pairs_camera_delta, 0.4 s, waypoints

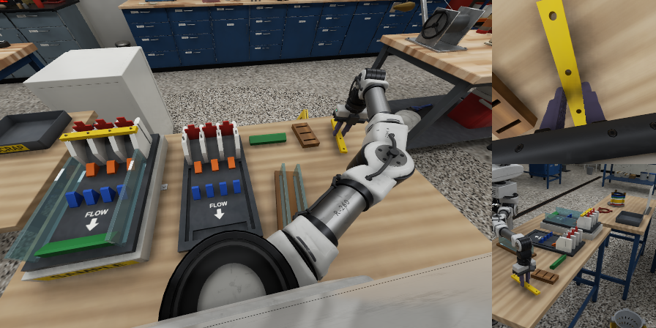R 404 -134 710, 0 62 78, 99 11 -8, 23. Base. Head -10 52. Camera 509, 0 -62 -78

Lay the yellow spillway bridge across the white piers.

position x=-30 y=-55 z=-80 rotation rx=+0.1 ry=-8.4 rz=-10.6 grip=-23
